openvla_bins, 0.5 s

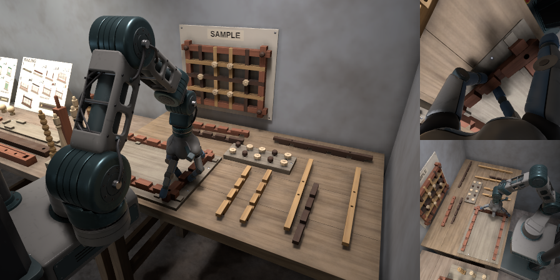R -82 115 985, 0 85 52, -89 -24 40, 23, tips 0 -21 155, 120 0 141, 0 22 157, -117 0 144. Base. Camera 1410, -3 -87 -48

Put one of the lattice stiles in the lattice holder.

126 109 125 129 131 132 29 128 129 127 128 128 128 128 122 125 126 128 127 128 128 128
